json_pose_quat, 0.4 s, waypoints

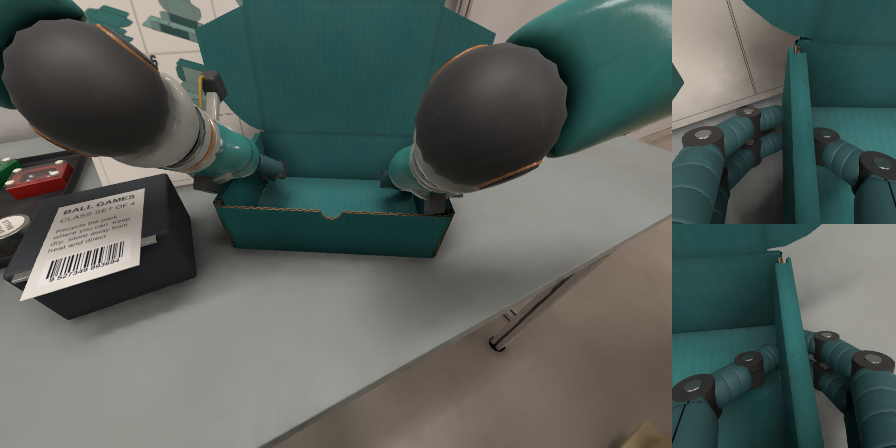R 500 -118 24, 71 -16 -69, -14 -99 8, 5, tips 0 -11 143, 12 11 146, -12 11 146. L 521 120 27, 70 -10 -71, -12 -99 3, 4, tips 0 15 144, 12 -6 146, -12 -6 146. Base. Head 0 44. Camera 190 0 246, 72 0 -70, 0 -100 0
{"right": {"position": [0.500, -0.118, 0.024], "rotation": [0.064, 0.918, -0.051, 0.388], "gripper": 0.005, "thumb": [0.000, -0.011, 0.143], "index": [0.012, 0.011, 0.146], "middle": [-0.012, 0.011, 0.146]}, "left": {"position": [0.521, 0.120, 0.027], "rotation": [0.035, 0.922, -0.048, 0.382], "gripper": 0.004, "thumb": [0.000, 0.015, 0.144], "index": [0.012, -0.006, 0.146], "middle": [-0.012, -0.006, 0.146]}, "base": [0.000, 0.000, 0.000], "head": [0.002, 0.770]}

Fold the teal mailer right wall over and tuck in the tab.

{"right": {"position": [0.500, -0.118, 0.021], "rotation": [0.063, 0.918, -0.050, 0.388], "gripper": 0.000, "thumb": [0.000, -0.002, 0.139], "index": [0.012, 0.003, 0.143], "middle": [-0.012, 0.001, 0.142]}, "left": {"position": [0.521, 0.119, 0.026], "rotation": [0.036, 0.923, -0.050, 0.381], "gripper": 0.000, "thumb": [0.000, 0.001, 0.137], "index": [0.012, 0.007, 0.140], "middle": [-0.012, 0.001, 0.143]}, "head": [0.007, 0.767]}
